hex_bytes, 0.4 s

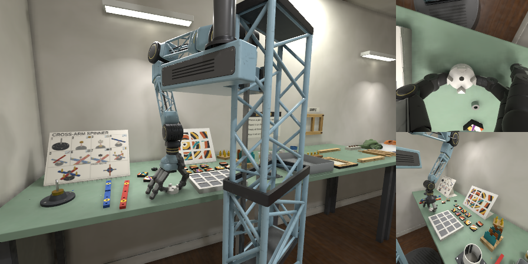R -124 381 830, -2 100 -1, -83 -2 -55, 51, tips 0 -39 165, 30 111 168, 0 35 164, -30 109 168. Base. Camera 392, 0 12 99, 100 0 0

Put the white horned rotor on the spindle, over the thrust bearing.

7F281774F80080080EC4080080080080079084580080580D800796845800800800
